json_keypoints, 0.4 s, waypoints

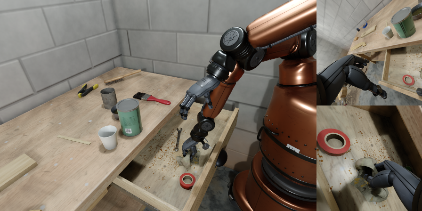R 501 -159 23, -24 17 -96, 80 -52 -29, 0, tips 18 45 99, 18 60 106, 4 54 106, -10 51 103. L 560 -39 383, 0 0 -100, -100 0 0, 81, tips 13 10 103, 18 -89 104, 3 -89 105, -11 -90 102. Camera 809 395 718, -24 -81 -53, -94 32 -7
{"right": {"points": [529.3, -179.5, 138.1, 492.8, -154.2, 26.2, 508.9, -164.6, 20.4], "thumb": [17.6, 45.2, 98.9], "index": [18.2, 59.7, 105.5], "middle": [3.9, 54.1, 105.6], "ring": [-10.3, 50.8, 102.7]}, "left": {"points": [559.9, -39.3, 503.2, 509.5, -39.3, 383.3, 610.1, -39.3, 383.2], "thumb": [12.6, 10.3, 103.3], "index": [17.8, -89.0, 104.3], "middle": [3.4, -89.5, 105.3], "ring": [-10.6, -90.1, 102.1]}}

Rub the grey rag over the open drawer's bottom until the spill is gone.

{"right": {"points": [475.1, -203.5, 133.7, 436.0, -171.4, 24.5, 450.8, -183.0, 17.6], "thumb": [17.5, 65.2, 85.4], "index": [17.2, 37.4, 97.4], "middle": [4.1, 40.7, 99.6], "ring": [-10.3, 51.2, 102.5]}, "left": {"points": [559.4, -39.4, 503.4, 509.1, -39.3, 383.4, 609.7, -39.3, 383.4]}}
